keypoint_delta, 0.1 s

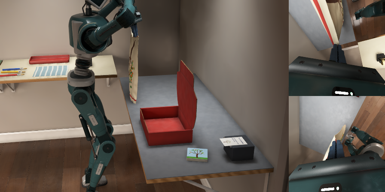R -57 549 2338, 18 98 3, -71 15 -68, 2. L -91 546 2623, 18 98 2, -87 15 46, 2. Base. Camera 996, 0 38 93, 100 1 0

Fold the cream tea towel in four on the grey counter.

R538528504509498499516498505 L537528509517498500509498504 B500500500
